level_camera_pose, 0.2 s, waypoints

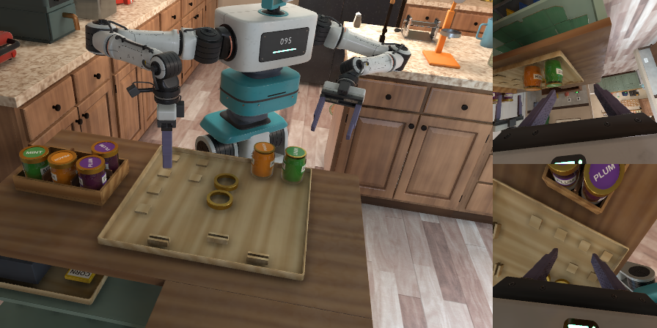R -171 641 1014, -1 100 0, -14 0 99, 85. L 300 589 1126, -32 47 -82, 93 0 -36, 95. Base. Camera 1636, 4 54 84, 100 -8 0
R457660503499600500486500599085 L575647532468547418593500464095 B500500500

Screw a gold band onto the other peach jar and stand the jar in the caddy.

R471663503500600500451500587085
